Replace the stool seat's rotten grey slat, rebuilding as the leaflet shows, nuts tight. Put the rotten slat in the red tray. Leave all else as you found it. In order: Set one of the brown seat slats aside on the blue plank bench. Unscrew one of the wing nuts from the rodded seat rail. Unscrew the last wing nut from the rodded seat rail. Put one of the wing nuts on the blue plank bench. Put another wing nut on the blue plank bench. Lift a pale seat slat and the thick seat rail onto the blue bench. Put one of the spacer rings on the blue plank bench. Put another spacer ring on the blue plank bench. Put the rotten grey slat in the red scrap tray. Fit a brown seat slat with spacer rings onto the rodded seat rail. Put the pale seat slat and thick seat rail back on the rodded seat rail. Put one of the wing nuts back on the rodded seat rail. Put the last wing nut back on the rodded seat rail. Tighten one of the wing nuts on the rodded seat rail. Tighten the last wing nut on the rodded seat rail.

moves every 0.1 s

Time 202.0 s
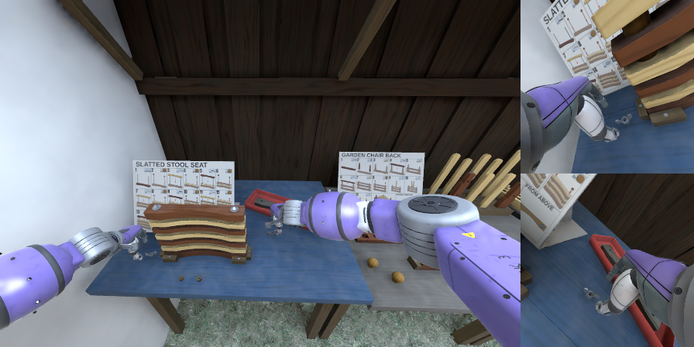C534 R514638368498600508479492597032t515514624i515579625m506543574r490540566e570556296 L394638343498600508524508403033t515486624i515421625m507456574r490460566e381566247 E502533

R500501500500502500500t500506500i500494500 L501501500500498500500t500494500i500506500
R499503499500505500500t500511500i500489500 L502504500500496500500t500489500i500511500
R499505498500506500500t500512500i500488500 L502506499500495500500t499488500i500512500
R500506498500505500500t500510500i500494500 L501506499t499489500i500506500
R500507499t500503500i500494500 L501506499t500497500i500505500
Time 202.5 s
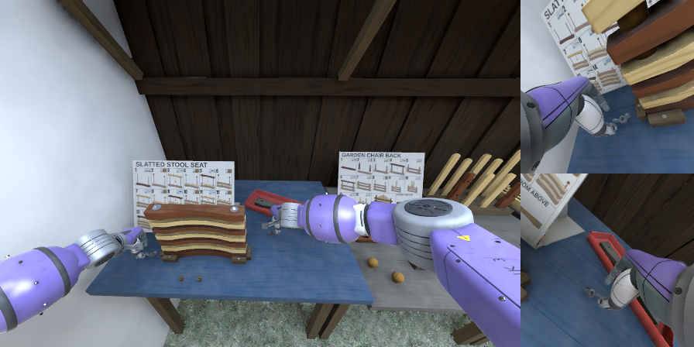C534 R514640367499600508486492599015t515526624i515568626m506543574r490540566e569558296 L394640342498600508530509405015t515474624i515432626m507456574r490460566e382568247 E502533

R500507500t500503500 L501507500t500497500
R500507500t501505498i501492498r500500499 L500507500t501495498i501508498
R500507499t500501500i500499500r500499500e496501500 L500506500t500498500i500502500
R499507500t500501500r500500501e496501500 L500506500t500496499i500505499e501501502
R500506501r500500501 L500507500t500491498i501509498m500500497r500500497e501501502
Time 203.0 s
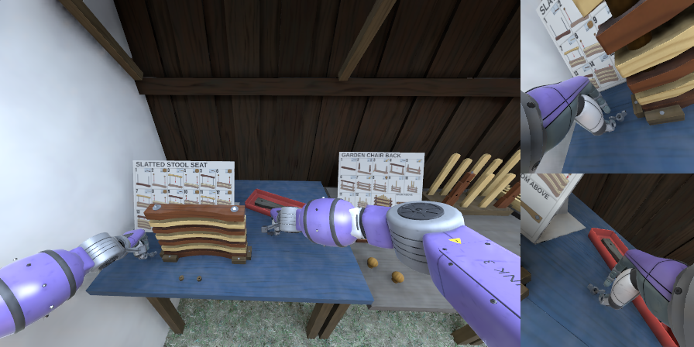C534 R514643367499600508486492599008t515530624i516563625m506543574r490540566e567560296 L395643343498600508530508405008t515470624i515438625m507456574r490460566e383570248 E502533

R500506499 L500506500t500501500i500498500m500500501r500500501
R500502500 Lt500504501r500500501
L500500500
hold
hold
Rt500505500i500494500 Lt500495500i500503500
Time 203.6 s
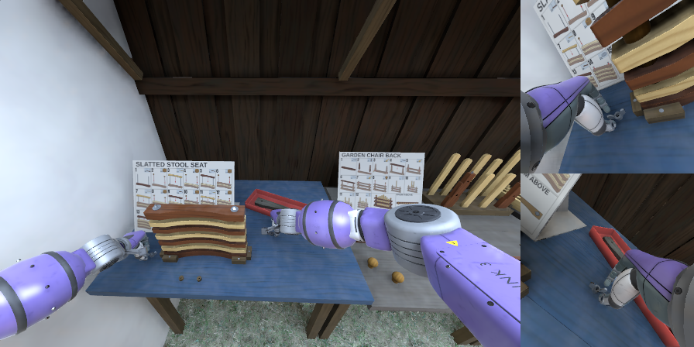C534 R514645367499600508486492599009t515530624i515564626m506543574r490540567e567561296 L394645342498600508530508405010t515471624i515436625m507456575r490460566e384570248 E502533

hold
Ri501493499 Lt500495500i500504500
Rt500504500i501493500 Lt500496500i500504500
Rt500504500 Lt500496500
Rt500504500i501495500 Lt500496500i501504500
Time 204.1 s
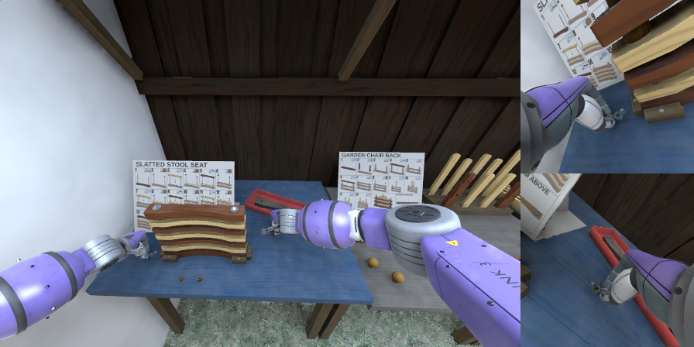C534 R514645367499600508486492599000t515536624i516555626m506543574r490540567e567561296 L394645342498600508530508405000t515464624i516441625m507456575r490460566e384570248 E502533

Rt500504500i501496499 Lt500496500i501504500
Rt500501500 Lt500496500i501504500
Rt500504499i500494498r500500499 Lt500496500i500504500
Rt500508497i501490496m500500497r500500497 Lt500499499i500501499
Rt501510496i502489496 Lt500495498i500505498m500500498r500500499
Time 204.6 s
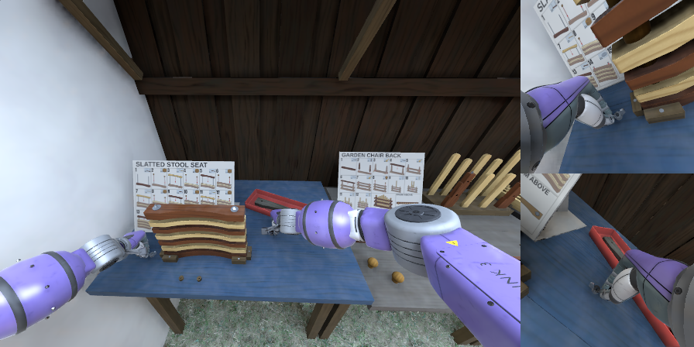C534 R514645367499600508486492599000t515538624i516552626m506544573r490540565e567561296 L394645342498600508530509405000t515461625i516445626m507456575r490460566e384570248 E502533

Ri502489496m500500497r500500497 Lt501491496i502509496m500500497r500500497
Rt501510497m500500497r500500497 Lm500500497
Rm500500497r500500497 Lm500500497r500500497
Rm500500497r500500497 Li501508497m500500497r500500497
Lm500500497
